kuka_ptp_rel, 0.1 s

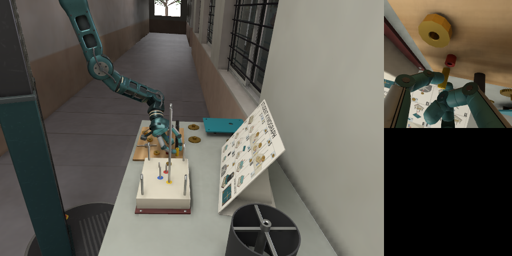R joints 6 7 56 -49 -82 -5, 403 -186 36, 39 -51 -76, 85 52 8, 18, tips 0 -16 147, -18 -11 99, -12 7 154. Torso joints 809. Base. Camera -30 -979 586, 48 76 -44, 86 -51 6

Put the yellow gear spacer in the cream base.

GRIP(1.1)
SET_middle({middle_x 2.9, middle_y -1.5, middle_z -1.6})
